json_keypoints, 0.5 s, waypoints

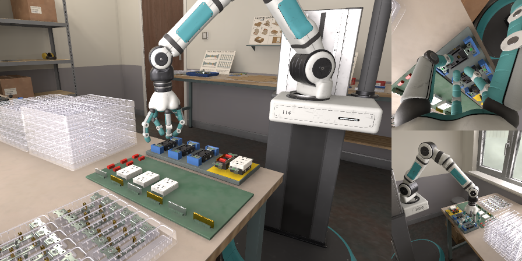R 349 -413 820, -7 2 -100, 19 98 1, 28, tips 0 -24 147, 112 -37 129, 15 20 147, -10 13 147, -68 -22 147. Base. Camera 1071 61 1103, -85 -43 -30, -45 89 0
{"arm": {"points": [357.2, -416.2, 939.5, 344.2, -437.0, 819.6, 353.1, -389.8, 820.0], "thumb": [0.0, -24.4, 146.6], "index": [112.1, -36.5, 129.3], "middle": [14.7, 20.2, 146.9], "ring": [-10.1, 13.3, 146.6], "little": [-68.1, -22.4, 146.9]}, "base": [0.0, 0.0, 0.000]}

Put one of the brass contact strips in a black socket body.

{"arm": {"points": [383.5, -433.3, 940.8, 362.0, -449.3, 821.4, 393.4, -412.9, 820.5], "thumb": [0.0, -25.2, 146.8], "index": [111.5, -36.4, 129.7], "middle": [14.6, 19.9, 146.9], "ring": [-10.1, 13.2, 146.6], "little": [-67.7, -22.4, 146.9]}, "base": [0.1, 0.0, 0.000]}
